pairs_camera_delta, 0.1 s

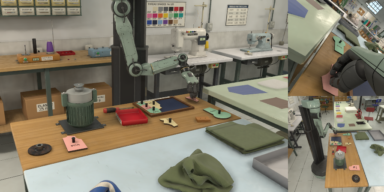R 332 -5 2012, 0 97 26, 37 24 -90, 5, tips 20 42 148, 31 66 150, 8 66 150, -13 50 74. Base. Camera 679, 2 -95 -32

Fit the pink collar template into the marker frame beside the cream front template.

position x=-7 y=-28 z=-18 rotation rx=+0.1 ry=-3.1 rz=-1.1 grip=-5 thumb thumb_x=+1 thumb_y=+4 thumb_z=-1 index index_x=-1 index_y=-2 index_z=-1 middle middle_x=+0 middle_y=-2 middle_z=-1 ring ring_x=+0 ring_y=+0 ring_z=+0 | base forward=+0 left=+0 turn_left=+0.0
